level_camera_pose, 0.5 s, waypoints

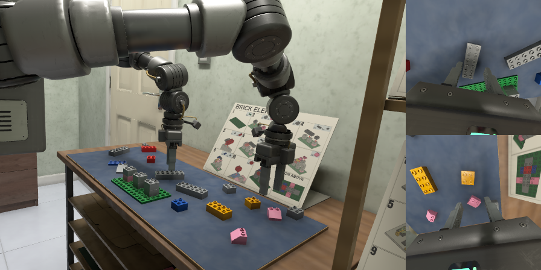R 199 263 690, -1 100 0, 76 1 65, 50. L -85 283 893, 0 100 0, 23 0 -97, 50. Base. Camera 1127, 2 19 98, 100 -8 0
R550566423499600500576501565050 L479571473500600500523500403050 B500500500

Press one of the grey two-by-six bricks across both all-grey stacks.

R567570420500600500577500564050
